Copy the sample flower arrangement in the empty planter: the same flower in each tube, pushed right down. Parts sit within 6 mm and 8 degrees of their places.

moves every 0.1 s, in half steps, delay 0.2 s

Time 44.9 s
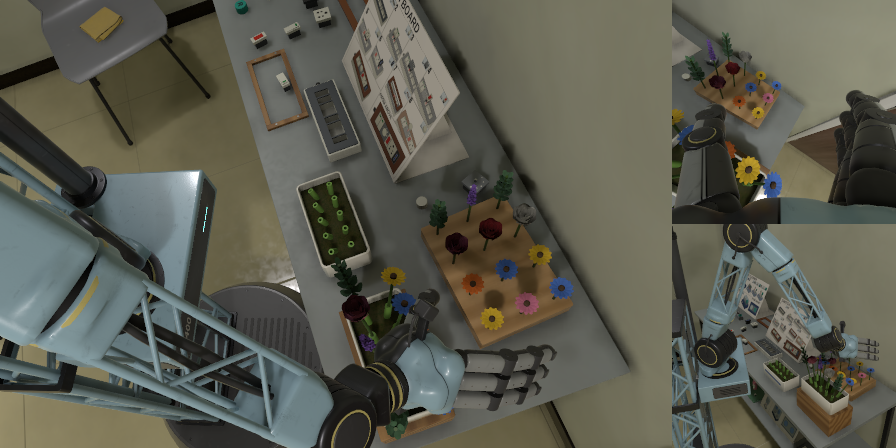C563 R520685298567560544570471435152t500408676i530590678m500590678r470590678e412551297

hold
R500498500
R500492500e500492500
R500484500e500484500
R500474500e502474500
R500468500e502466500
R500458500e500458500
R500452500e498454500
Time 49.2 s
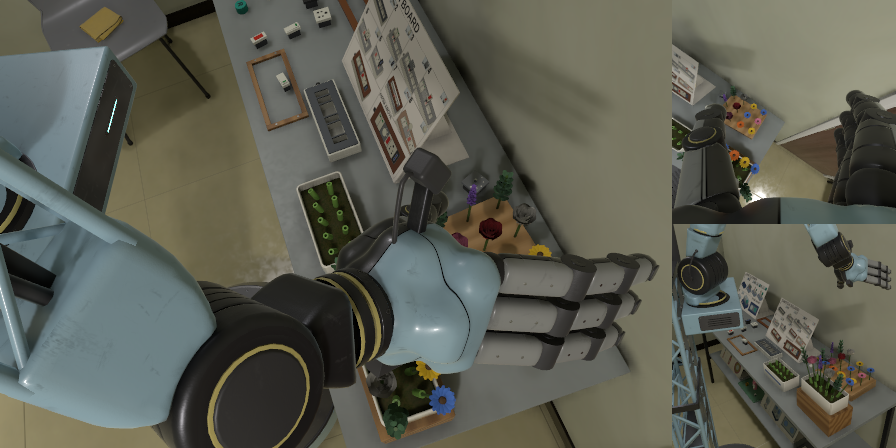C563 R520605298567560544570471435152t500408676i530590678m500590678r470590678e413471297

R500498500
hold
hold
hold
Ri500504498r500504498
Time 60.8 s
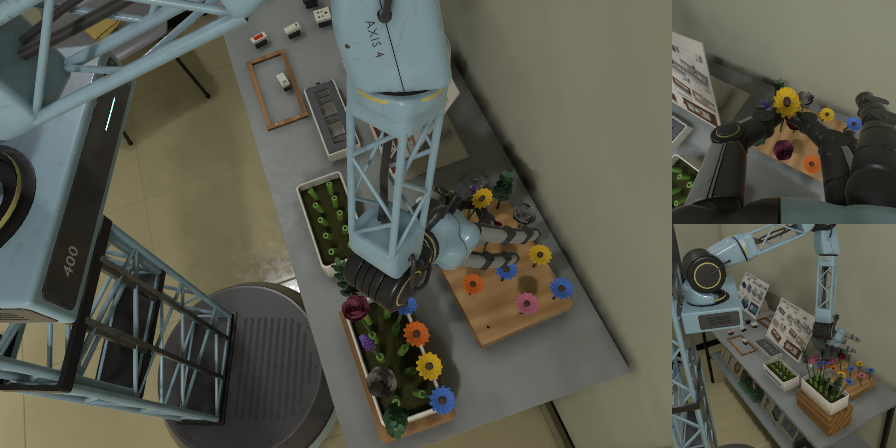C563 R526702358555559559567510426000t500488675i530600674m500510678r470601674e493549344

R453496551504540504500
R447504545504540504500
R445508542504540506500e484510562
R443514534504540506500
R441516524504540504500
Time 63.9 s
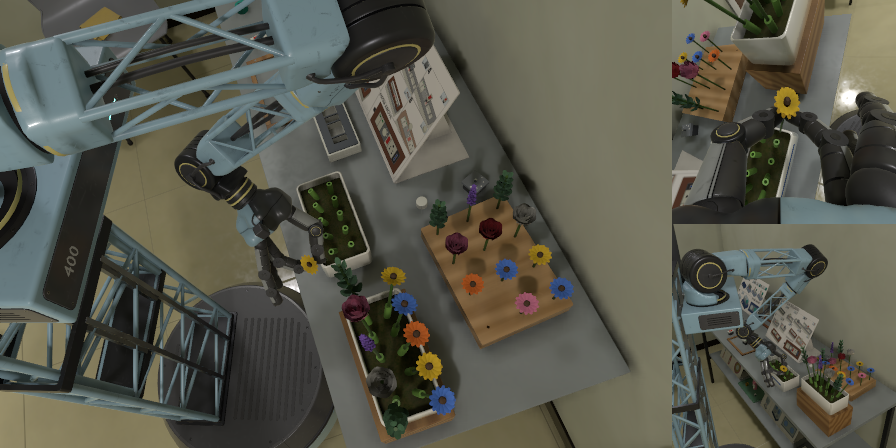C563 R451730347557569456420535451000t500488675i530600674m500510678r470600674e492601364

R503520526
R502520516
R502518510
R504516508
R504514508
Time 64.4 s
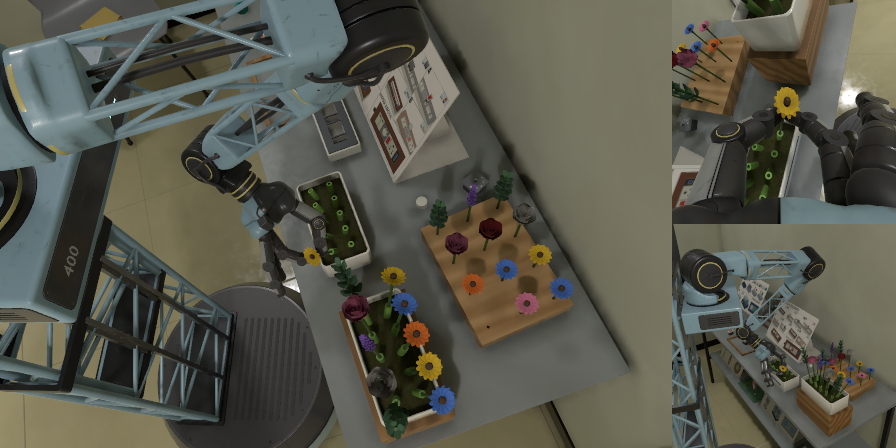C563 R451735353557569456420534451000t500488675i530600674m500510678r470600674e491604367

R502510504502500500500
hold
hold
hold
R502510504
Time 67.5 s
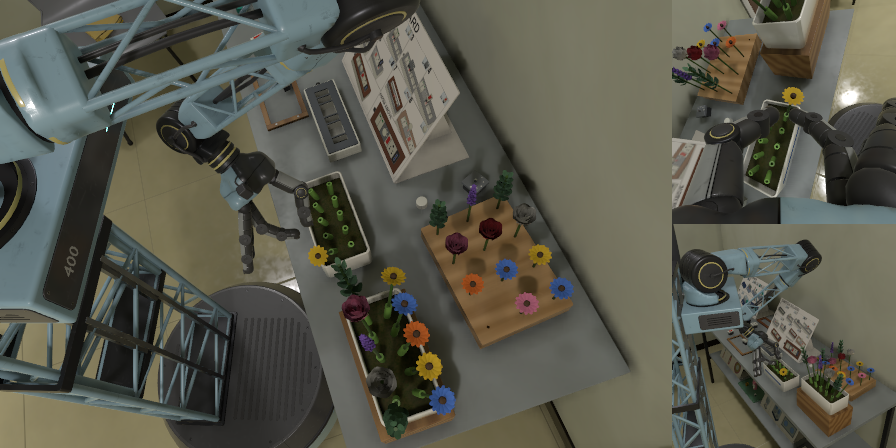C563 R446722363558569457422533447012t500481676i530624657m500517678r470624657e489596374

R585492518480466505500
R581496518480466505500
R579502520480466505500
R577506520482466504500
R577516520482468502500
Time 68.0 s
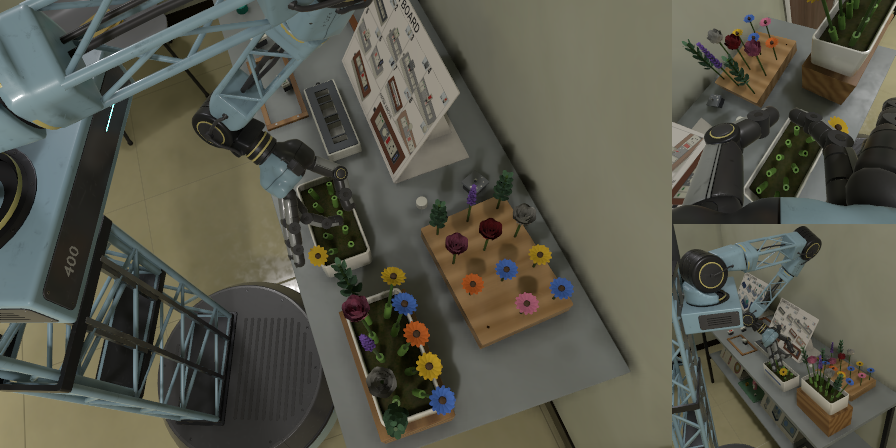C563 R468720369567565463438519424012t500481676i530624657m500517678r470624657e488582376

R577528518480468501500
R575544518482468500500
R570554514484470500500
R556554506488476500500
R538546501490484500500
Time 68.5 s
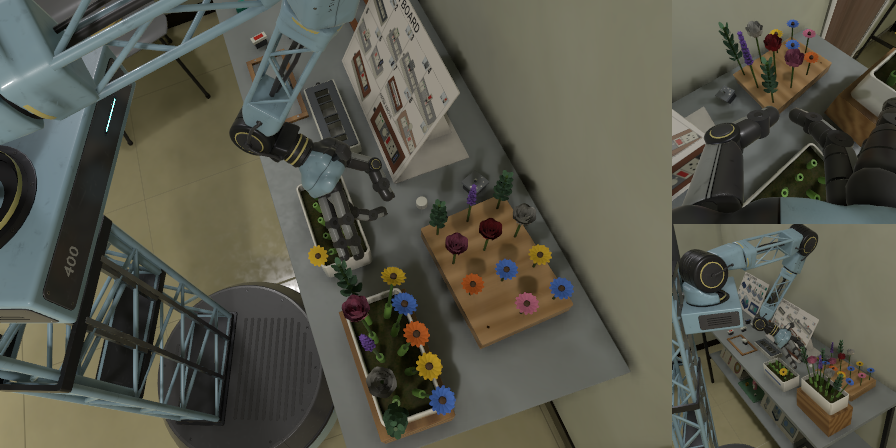C563 R487725374575560472462503407012t500481676i530624657m500517678r470624657e486580381

R518530500
R506514500500496500500
hold
hold
hold
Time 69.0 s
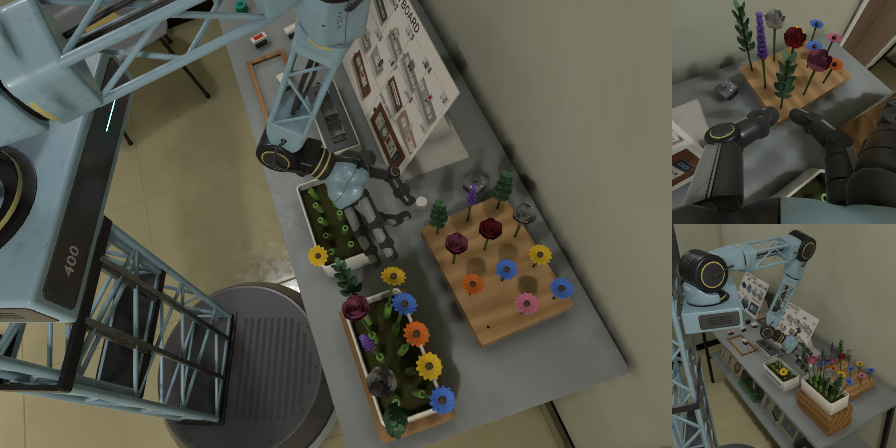C563 R496735375578558477474496404012t500481676i530624657m500517678r470624657e485587383

R508516498
R516534494
R526550489500500502500e500536498
R532552491500498502500e500538496
R536548491
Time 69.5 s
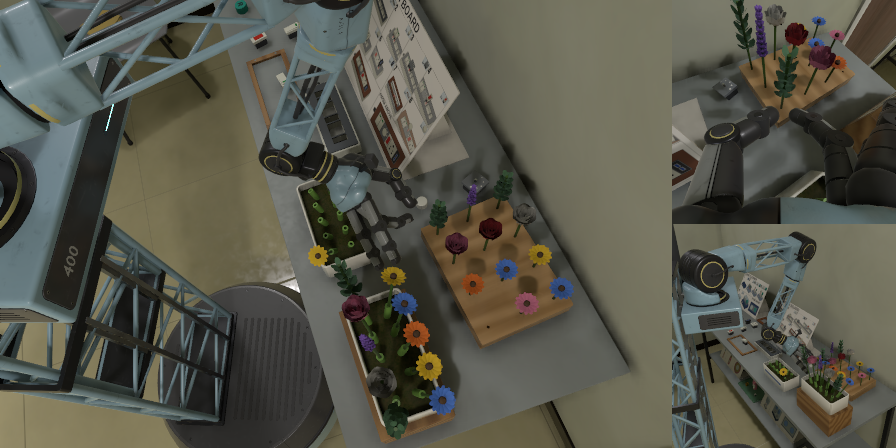C563 R498739374578558477474497403012t500481676i530624657m500517678r470624657e485592382

R538542487
R538530487500500500500
R536520489t500501500m500498500
R532512491t500504500m500494500
R526510491
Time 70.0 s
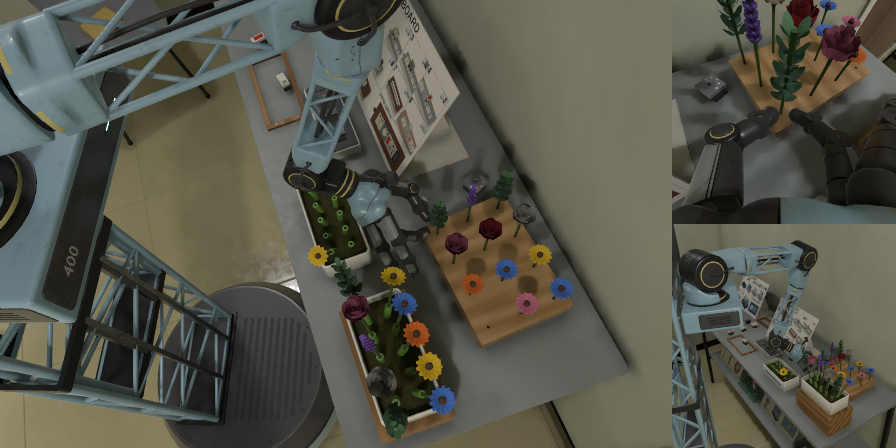C563 R507749372578559477475496403012t500481676i530624657m500517678r470624657e486598380

Rt500504500m500494499
R504500498t500501500m500494499
Rt500502499i500499501m500496498r500499501
Rt500504498i500495504m500493497r500495504
Ri500493506m500494497r500493506
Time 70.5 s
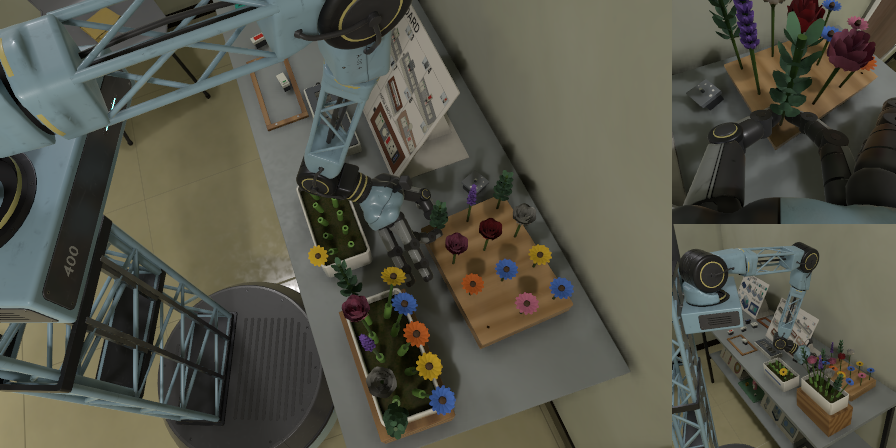C563 R512751371578559478475496403003t500484676i530624657m500511678r470624657e487599377

R500490500t500505498i500492506m500494497r500492506
R500472500i500492506r500492506
R500450500t500504499i500492506r500492506
R500434500i500492505r500492505
R500430500i500492505r500492505
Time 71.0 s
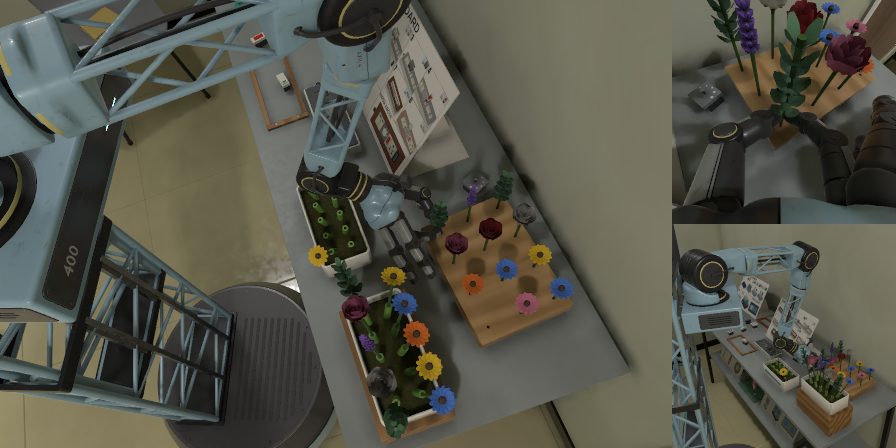C563 R512749370578559478475496403001t500485675i530615665m500510677r470615665e487597377

R500430500
R502448500i500493504r500493504e498446502
R502472500
hold
hold
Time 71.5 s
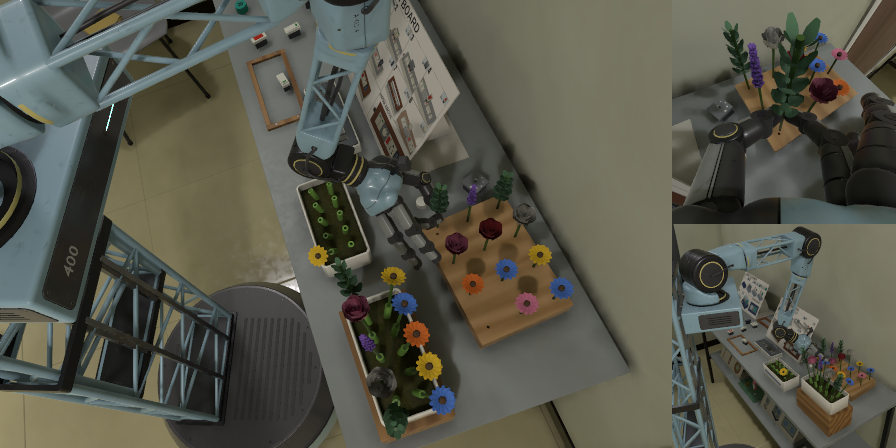C563 R512733371578559478475496403001t500486675i530605672m500510677r470605671e488581376

hold
R488486506500508502500
R476472515498518504500
R466460517498530506500
R462458513496536508500
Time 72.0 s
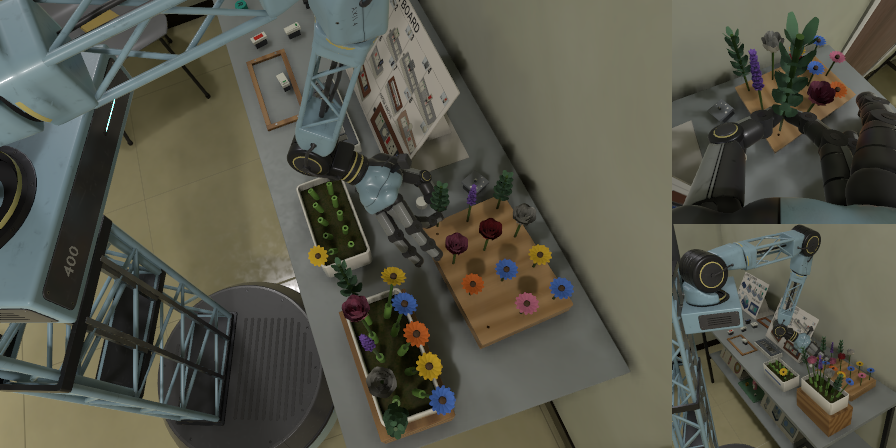C563 R511732371577559476474496404000t500486675i530601673m500510677r470601673e488580377

R462462505498540508500
R462466499498542510500
R462472493498542510500
R464476491500542510500
R466484485500542510500
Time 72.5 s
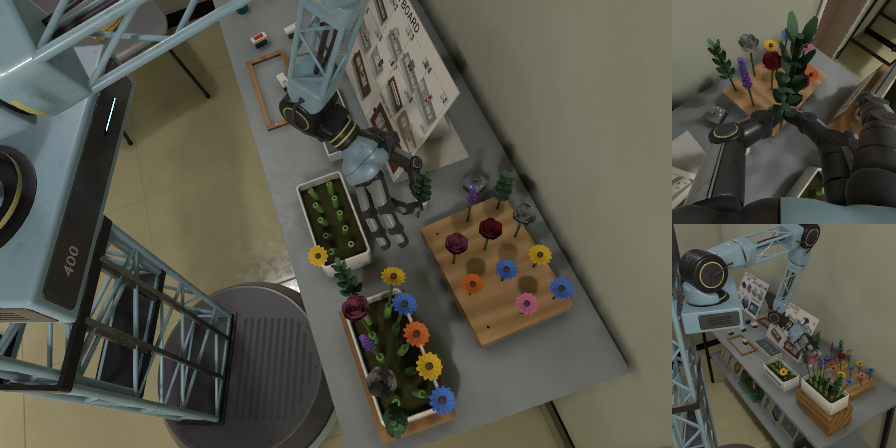C563 R502722372563563455447492415000t500486675i530601674m500509677r470601674e487570376

R465488481502542510500
R465492479502542510500
R465496481502542510500
R467500479502542510500
R467504479504542510500
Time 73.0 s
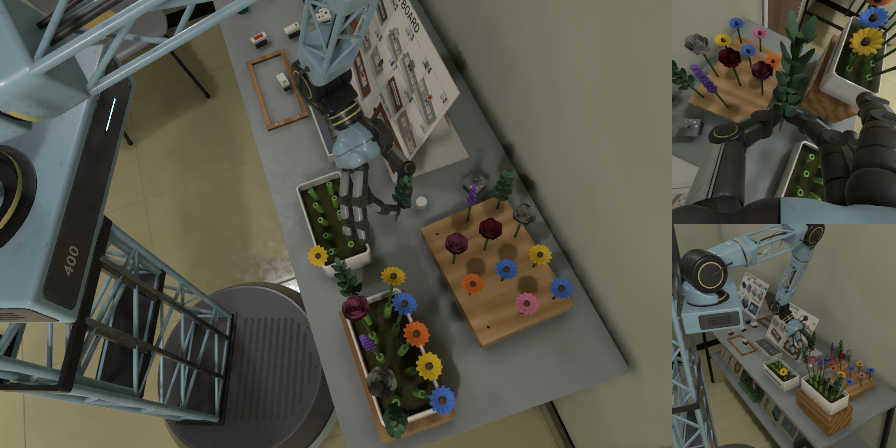C563 R493718368539568437422488438000t500486675i530601674m500509677r470601674e490566369

R465508475506544508500
R463512475506542508500
R463516475506542508500
R463520475506542508500
R461526477508540506500
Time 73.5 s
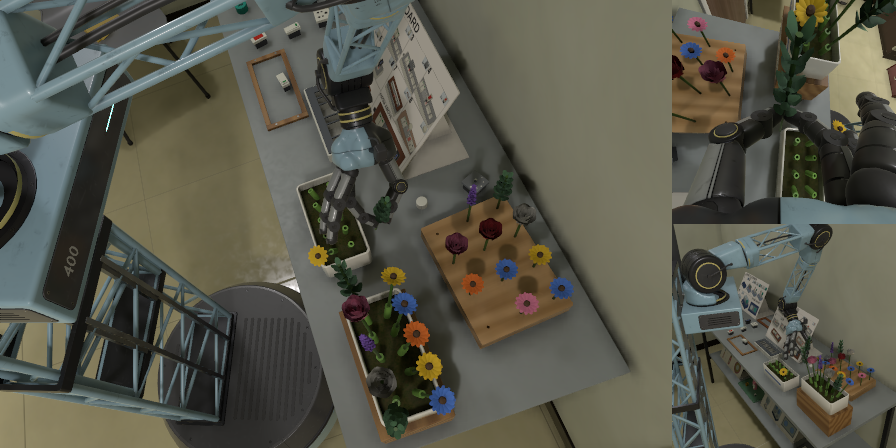C563 R484719363510572431406483469000t500486675i530601674m500509677r470601674e494568357

R459528477508536506500
R462528483506530504500
R472524487504522504500
R484516494502512502500
hold
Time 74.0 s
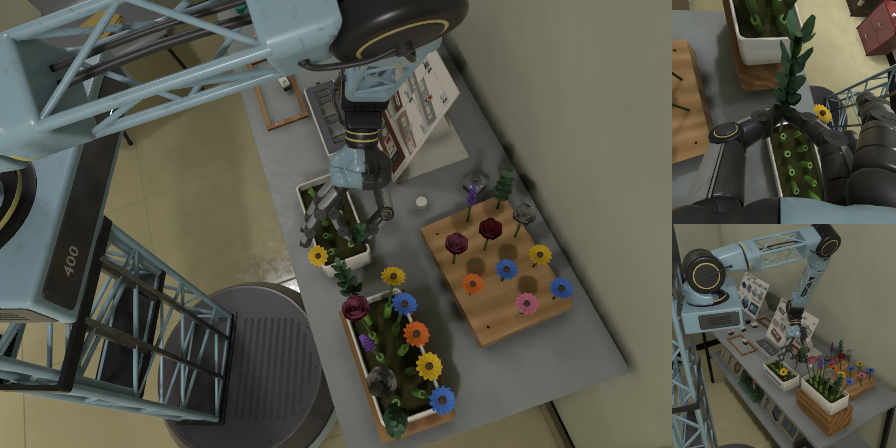C563 R473726357485576436402480499000t500486675i530601674m500509677r470601674e498574344

R498500500
hold
hold
R498514508
R494526516498498500500
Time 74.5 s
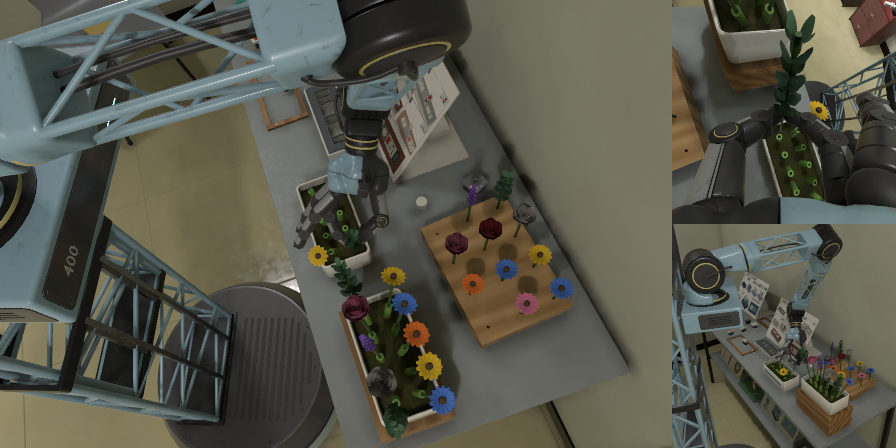C563 R471728357481576438402479504000t500486675i530601674m500509677r470601674e498576342

R492532518
R494528512
R496524506
R496520504
R498514504
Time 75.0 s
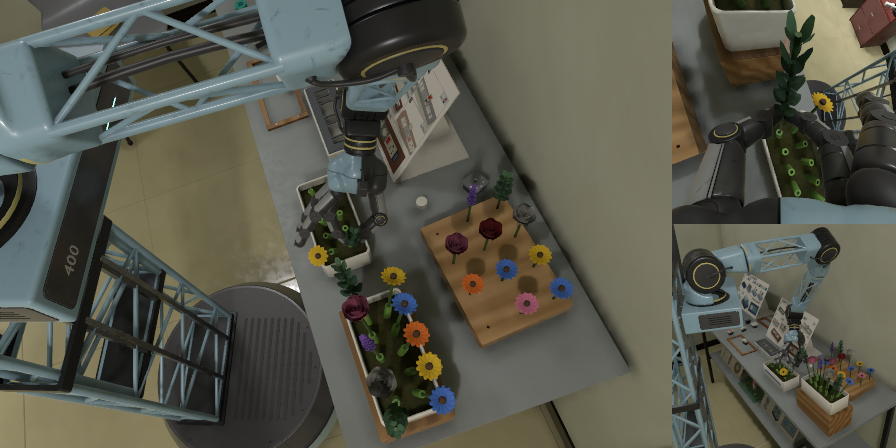C563 R470733360481575437402479503000t500486675i530601674m500509677r470601674e498581346

hold
hold
hold
hold
R498510504
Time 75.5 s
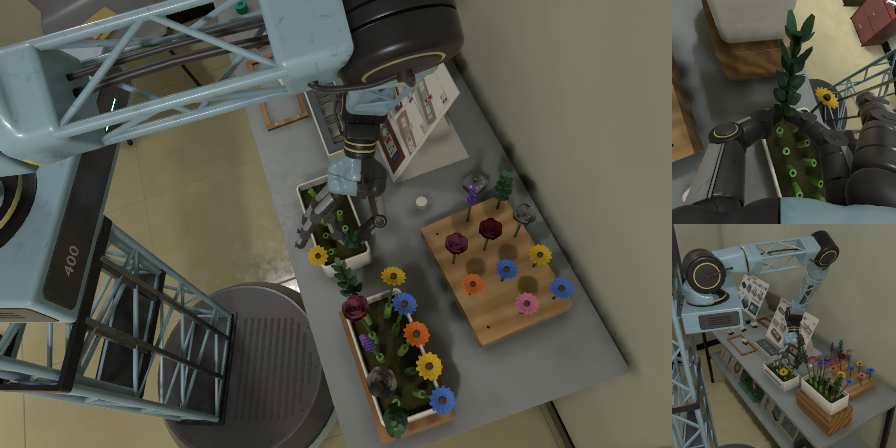C563 R470736360482575437402479503000t500486675i530601674m500509677r470601674e498584348

R496520506
R494526506
R496524506t500503499i500499500m500496499r500499500
Rt500501500i500499500m500499500r500499500e500516500
R500502502t500499500i500501500m500501500r500501500
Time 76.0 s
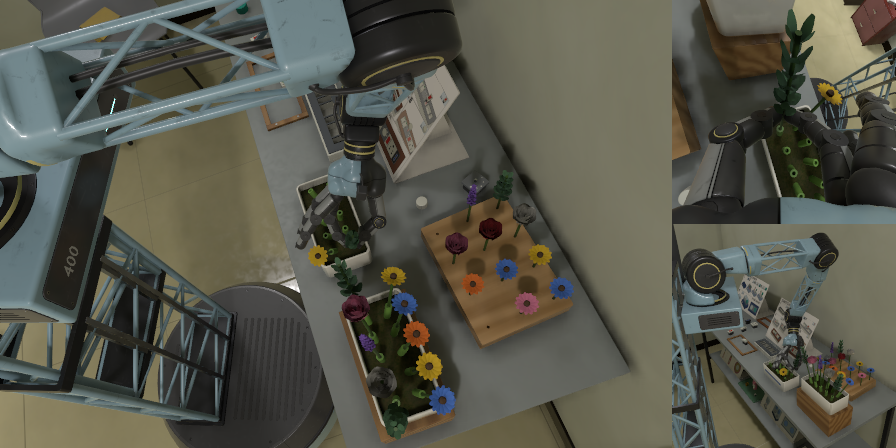C563 R469739361481575437402479503000t500486675i530601674m500509677r470601674e497587349

Ri500501500r500501500
Rt500499500
Rt500498500m500501500
Rt500496500m500503500
Rm500503500
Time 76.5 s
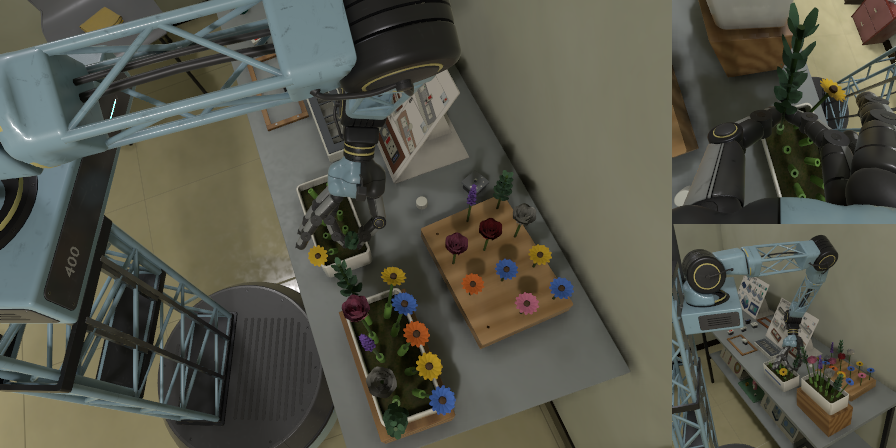C563 R469741362482575437402479503003t500485675i530601674m500511678r470601674e497589349

Ri500508495m500504500r500508495
Rt500499500i500515490m500503500r500515490
R502492506i500516489m500503500r500516489
R504482518i500514490r500514490
R507468530i500510493r500509493
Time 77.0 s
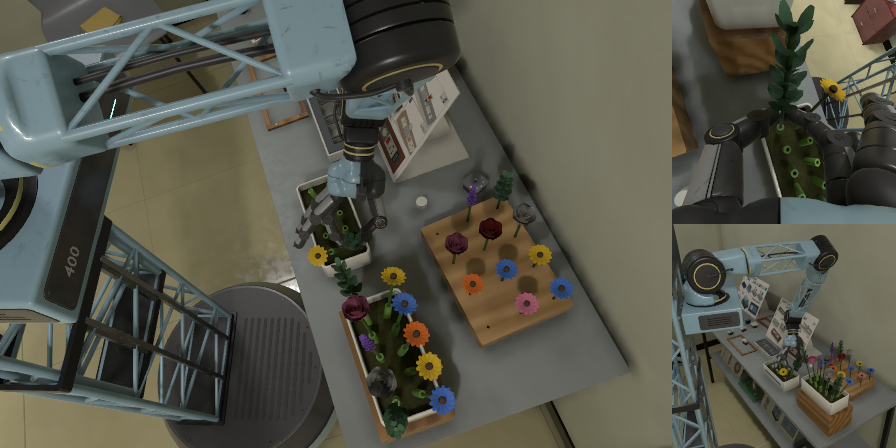C563 R469741362482575437402479503010t500481675i530608669m500515678r470608669e497589349

R509460538i500506495r500506495
R513448538
R515436532i500502498r500502498
R517432522i500505496
R514440514r500501499
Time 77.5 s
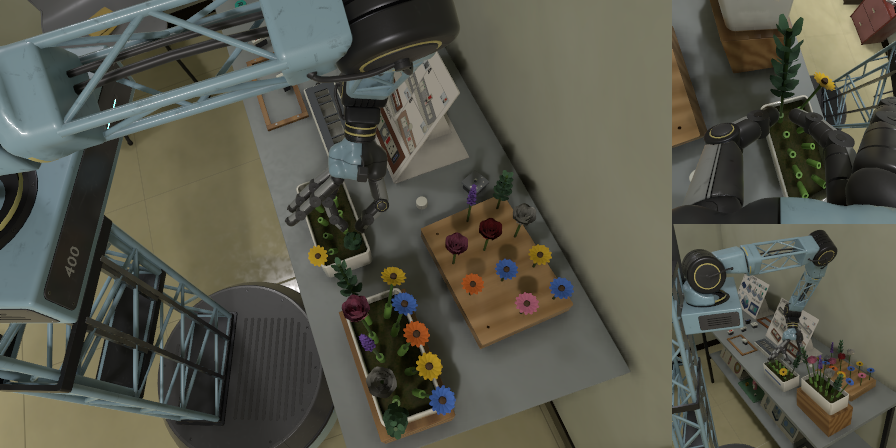C563 R471733369482576437402479503012t500481675i530621660m500517678r470623658e497583351

R524462509496496500500i500503497
R542488509492490498500
R562508514486482496500
R577518518480476493500
R581520518478470489500
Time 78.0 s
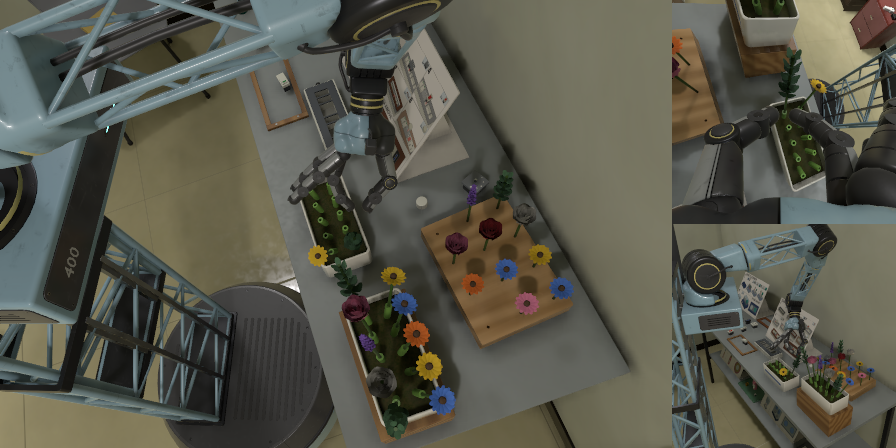C563 R477721373484574435402479500012t500481675i530625657m500517678r470624657e496574352

R578520516478466487500
R574522510478466485500
R572528502478466483500e474546571
R568536492479466481500
R563544476483466480500
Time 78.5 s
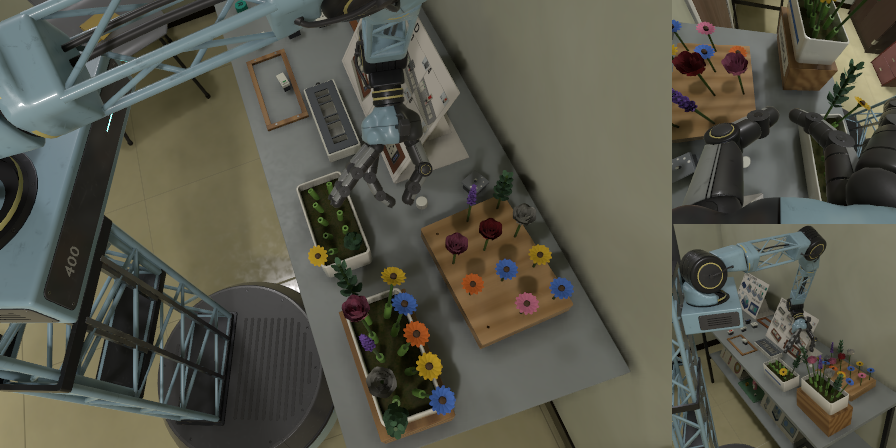C563 R497725376507562422403485480012t500481675i530625657m500517678r470624657e491583370

R555544466488472482500
R543536463492480486500
R527524473496486490500
R512514484
R502504496
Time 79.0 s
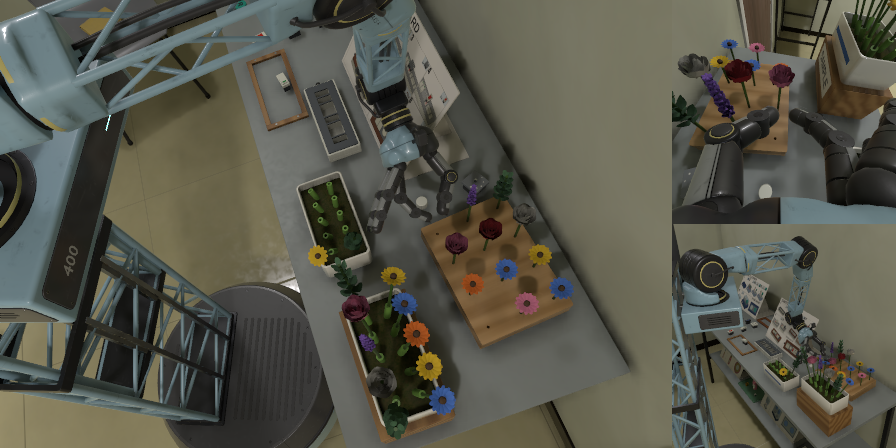C563 R512734371533549419409494460012t500481675i530625656m500517678r470624657e486595380

hold
hold
R502518492
R504536484
R507550474498500500500
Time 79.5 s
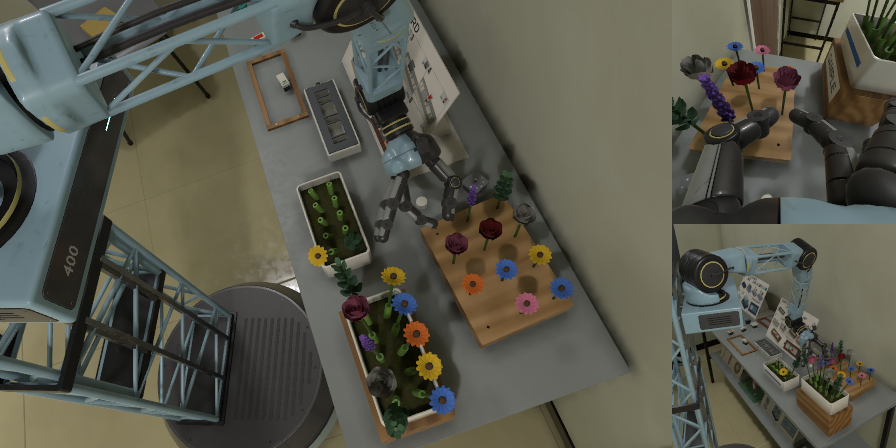C563 R514736369536547420410496457012t500481675i530625656m500517678r470624657e486596381

R511552470
R513548466
R515540462
R515530464
R513522466t500501500m500499500
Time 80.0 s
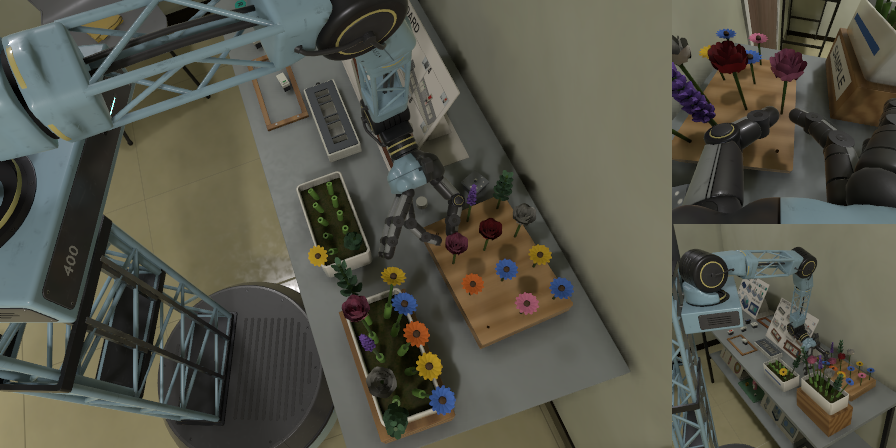C563 R516748362536546419410496457012t500481675i530625656m500517678r470624657e486608378

R511512472t500504500m500496500
R511508476
R508504484t500504500m500496500
Rt500504500m500496500
Rt500499500m500496500
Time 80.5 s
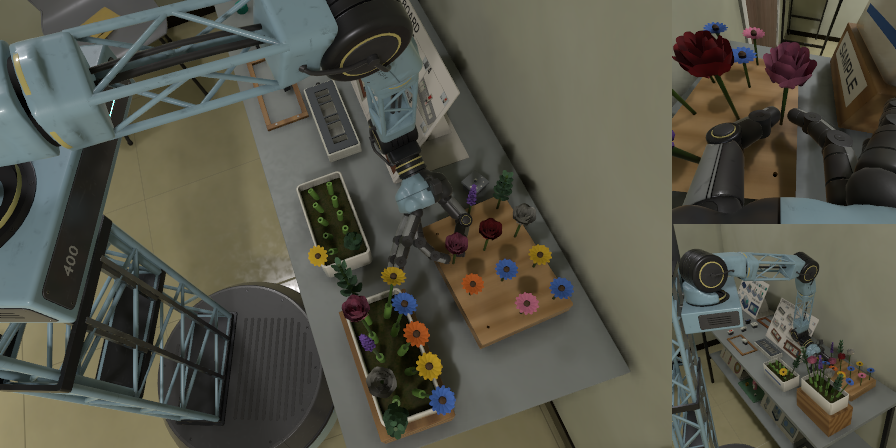C563 R519752355536547419410496457007t500484675i530625656m500514678r470624657e487611375

R498500500m500496500
Rt500502499i500499501m500497499r500499501
R500490500t500506498i500493506m500495497r500495504
R500472500r500493506
R500450500i500492506m500495498r500492506
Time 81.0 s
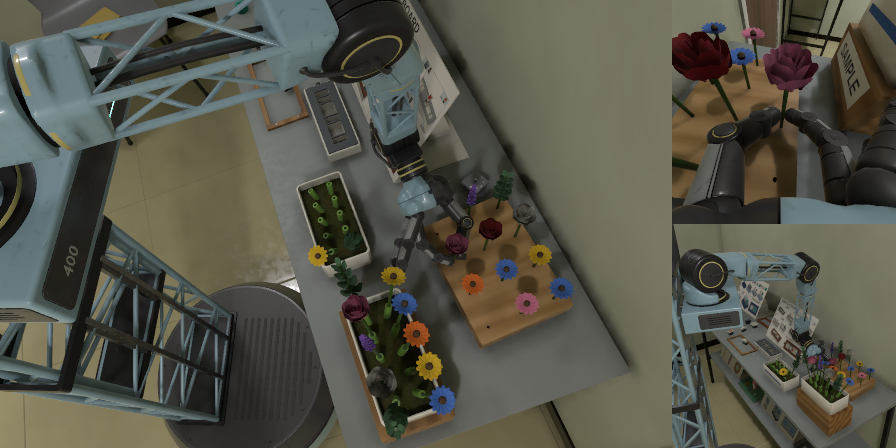C563 R520752355536547419410496457003t500484676i530625657m500510678r470624657e487611374

R500434500i500492506r500492506
R500428500i500492506m500494498r500492506
R500430500i500492505r500492505
R500448498i500492505r500492505
R500472498i500492505r500492505
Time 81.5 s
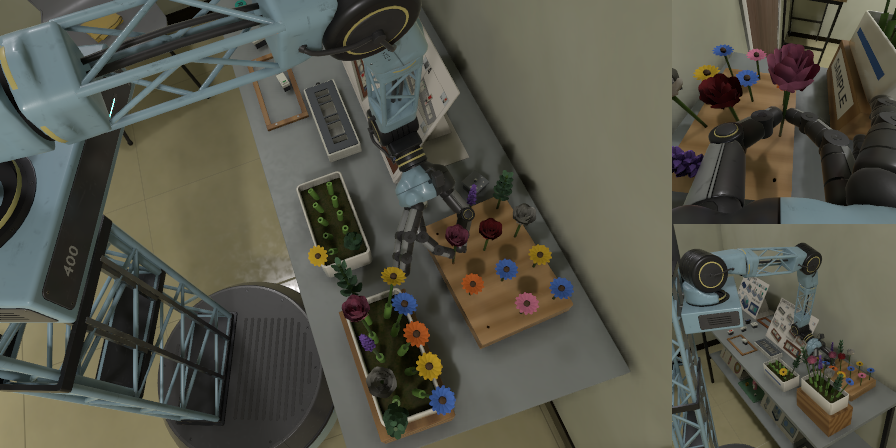C563 R520740355537547420410496456001t500486675i530613666m500511678r470613666e489598373

Ri500492504
Rr500494503
hold
R500498500
R498482502
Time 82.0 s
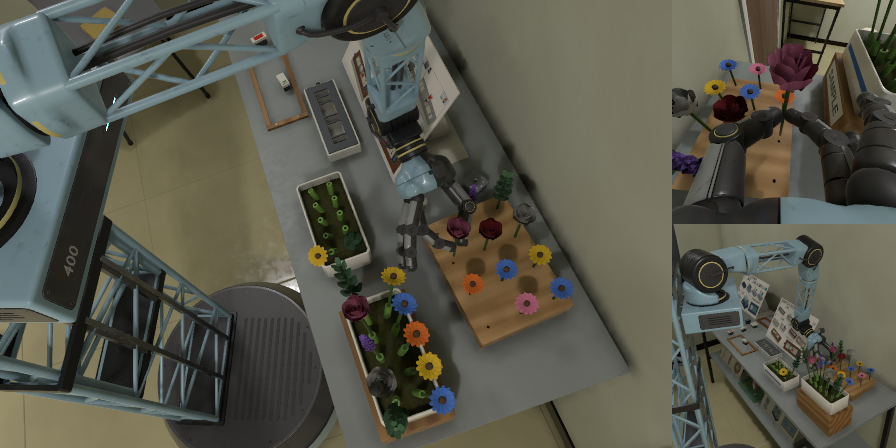C563 R520733355537547420410496457001t500486675i530600673m500510678r470602672e490592372

R496466504502502500500
R494450508
R492442510502502502500
R486432518504500504500
R481422527504500504500
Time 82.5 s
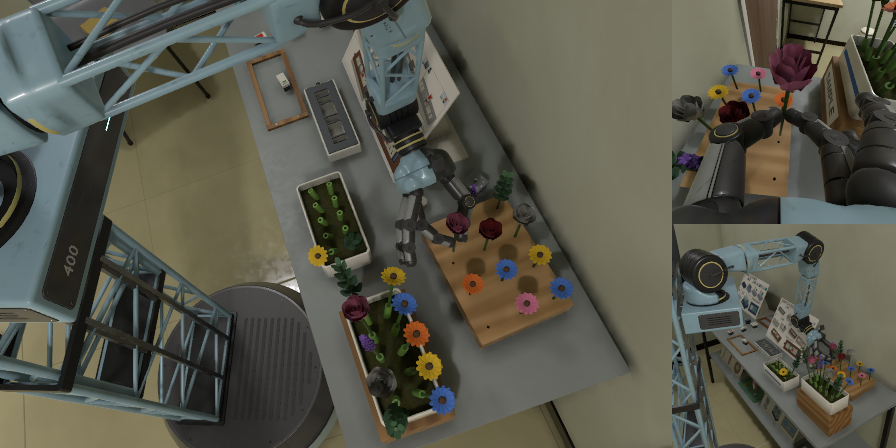C563 R519728355536548420410496457001t500486675i530600673m500510678r470600673e490586372

R471414539506502506500
R461418547506504506500
R449436553506504506500
R435464554506502506500
R421500550506502506500
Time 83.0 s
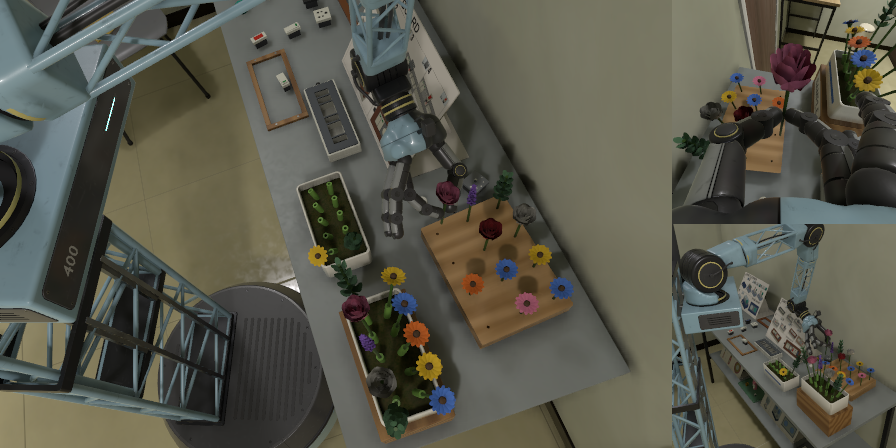C563 R513708363534553422410495457001t500486675i530600673m500510677r470600673e489566371

R413530538506502506500
R411552522506504506500
R410560510
R410562498504502504500
R410562492
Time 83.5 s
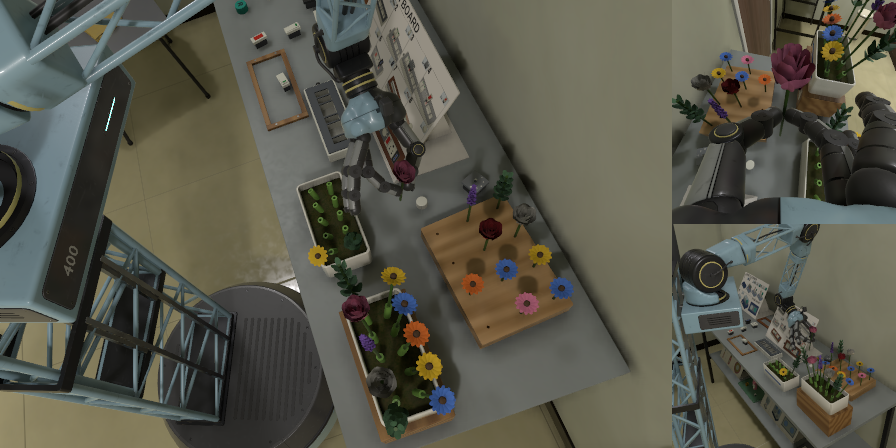C563 R494709374531559425410493458000t500486675i530600673m500510677r470600673e486565377

R416556486e495556522
R421550482e495554520
R438538486e494542516
R454526489e496530510
R474514493e498518504
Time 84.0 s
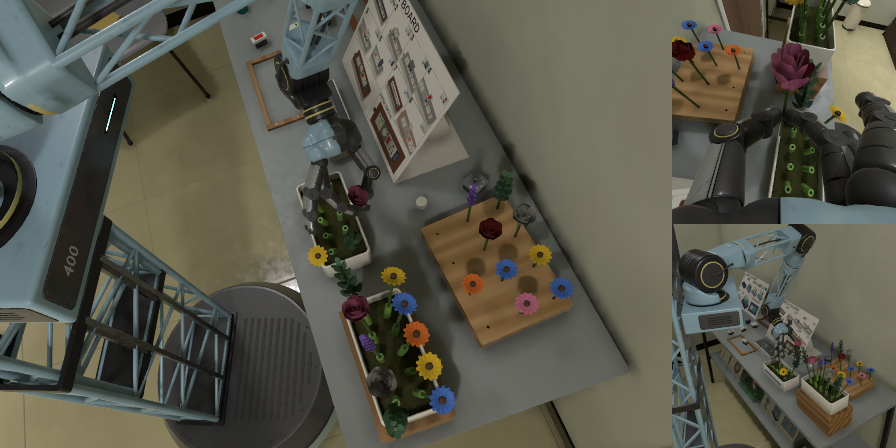C563 R472724372529560426409493458000t500486675i530600673m500510677r470600673e484579384

hold
hold
hold
hold
R498514506498500500500
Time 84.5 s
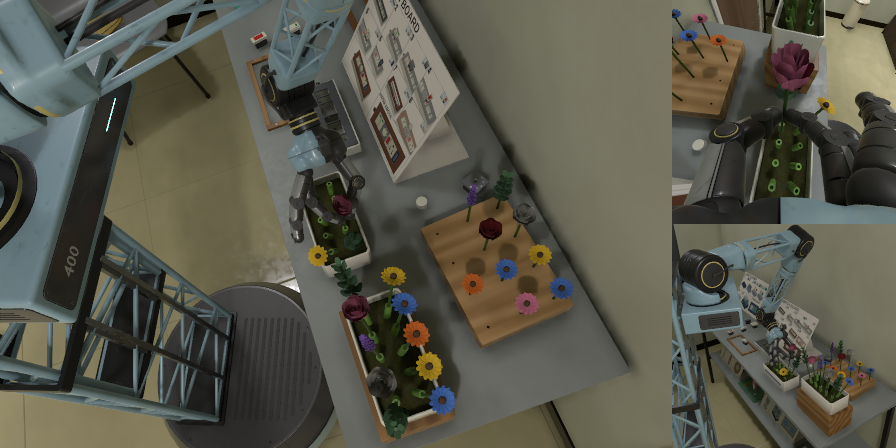C563 R466728370529561426409493458000t500486675i530600673m500510677r470600673e484583385

R496528512496500498500
R494534512
R496530508
R496524500
R498520500
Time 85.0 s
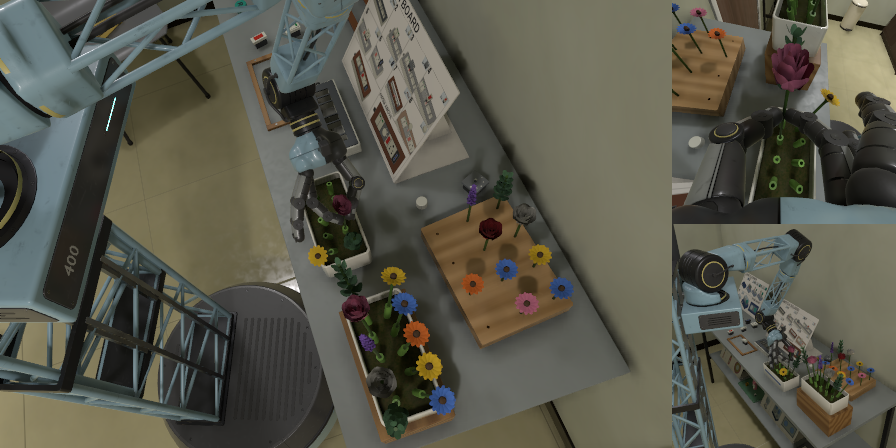C563 R465733372529559424409492459000t500486675i530600673m500510677r470600673e482589388

R498512502
hold
hold
hold
hold
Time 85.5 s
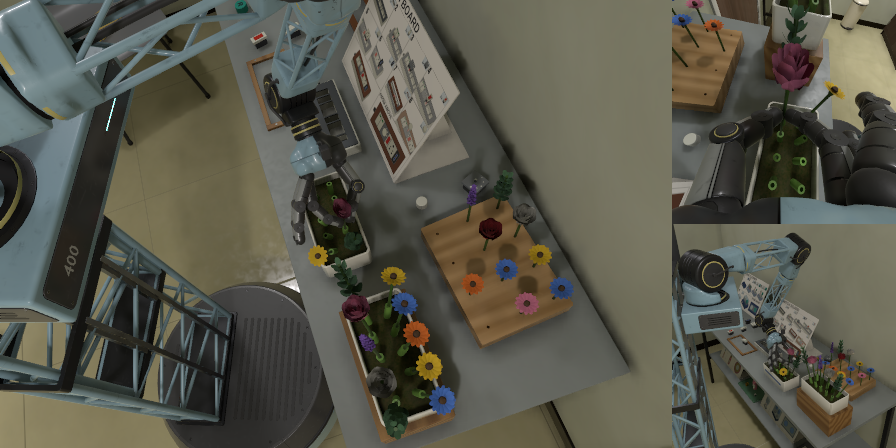C563 R465736373529559425409493459000t500486675i530600673m500510677r470600673e481592389

R500512500
R498522502
R496528502
R496524504t500503499m500496498
Rt500501500m500499500
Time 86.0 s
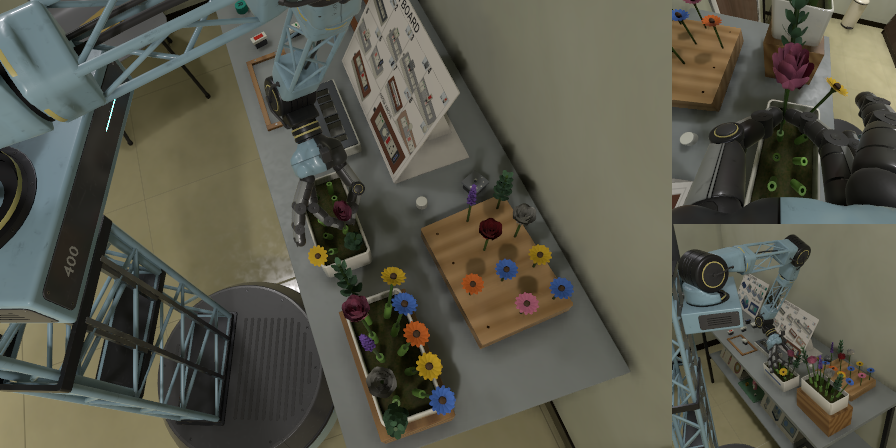C563 R465739373529559425409493459000t500486675i530600673m500510677r470600673e481594389

R500502500t500499500m500501500
hold
Rt500499500m500501500
Rt500498500m500501500
Rt500496500m500503500
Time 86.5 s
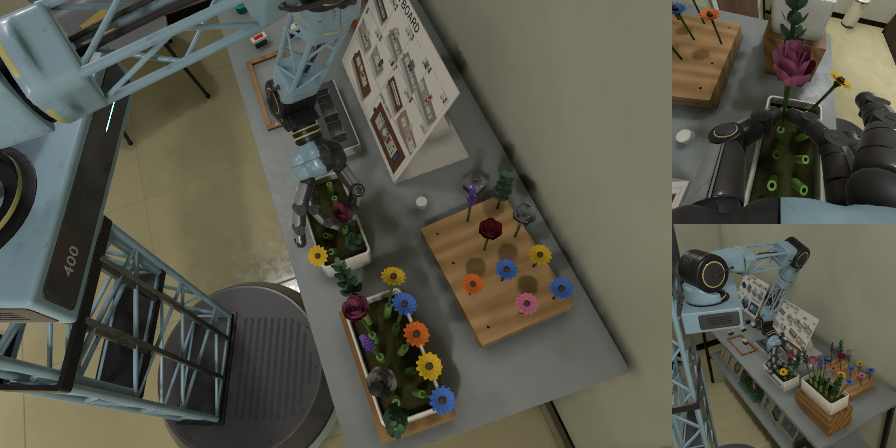C563 R464741373529559425409493459003t500485675i530600673m500512678r470600673e480597390

hold
Ri500508496m500504500r500508496
Ri500516491r500516490
R498494506i500518488r500518488
R492484518i500514490r500515490
R489472530i500510493r500510493
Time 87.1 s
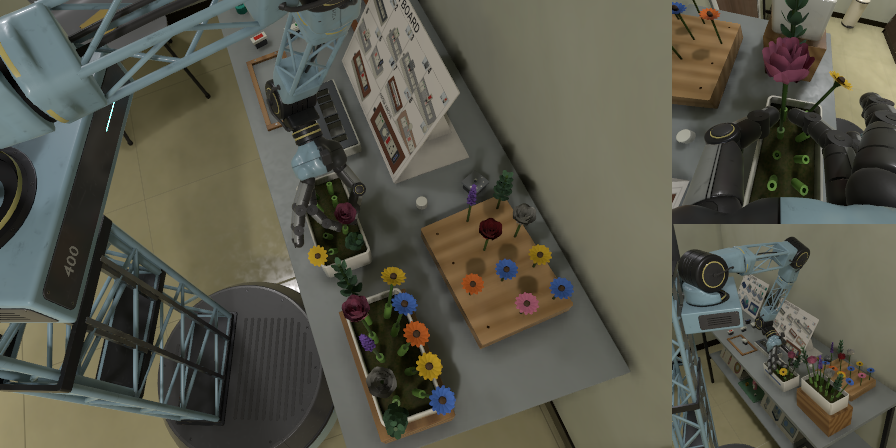C563 R464741373529559425409493459011t500482675i530608669m500516678r470607669e480597390

R485464536i500506495r500505496
R485454538r500502498
R487442536i500502498r500502498
R491436530i500505496r500504496
R495438524
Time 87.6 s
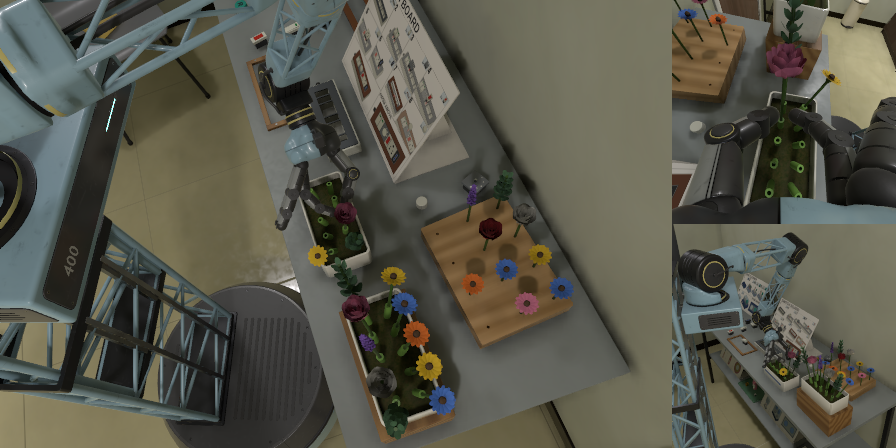C563 R462734380529559425409493459011t500482675i530621660m500516678r470622660e479591393

R508448514500498500500i500502498
R528458509500492500500r500504496
R552464505500484500500
R572460504500474500500
R584458504502466498500
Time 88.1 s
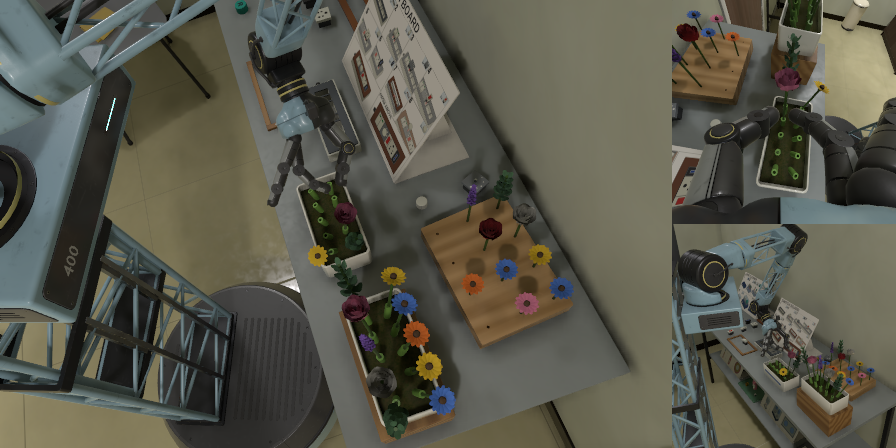C563 R463720386531560426410493456011t500482675i530625657m500516678r470622660e478579393

R584462502502460500500e502446484
R582474500502460500500
R580484496502460500500
R578496492504460500500
R576508490504458500500
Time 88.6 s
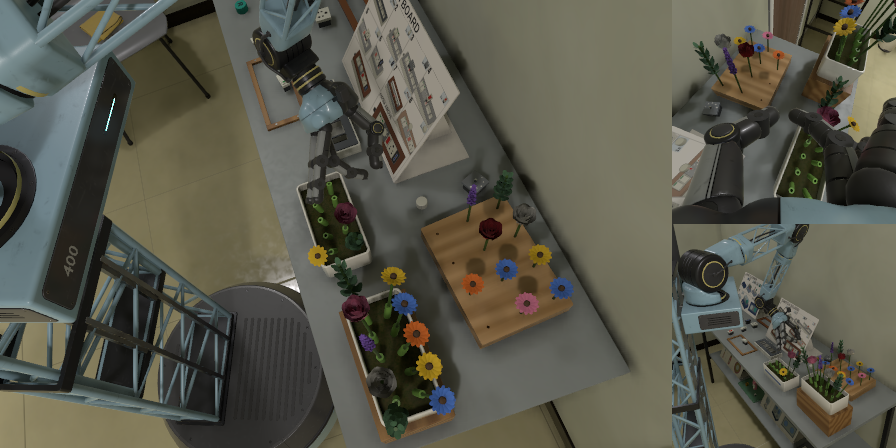C563 R482711387550560438426493433012t500482675i530625657m500516678r470622660e479566390

R574526484504458500500
R569544480502458500500
R565560478504460502500
R557570478504464502500
R547570481504470500500
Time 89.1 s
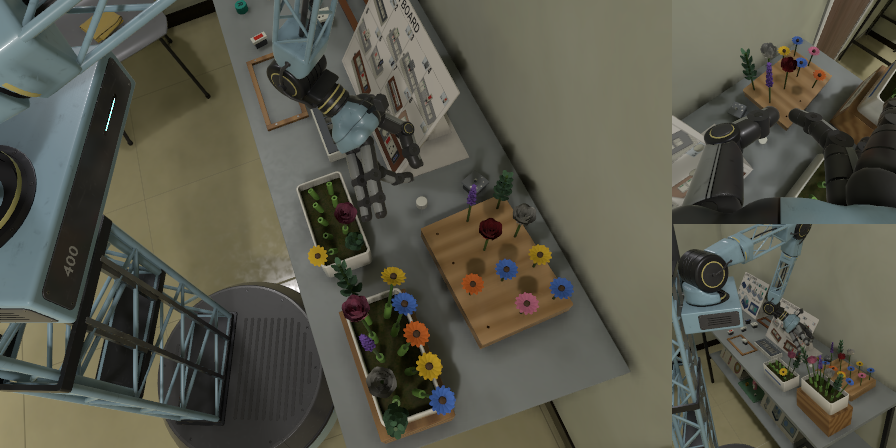C563 R502715385568562460453495412012t500481675i530625657m500516678r470622660e481563385

R534560485502478500500
R520540491502486500500
R508520496
hold
hold
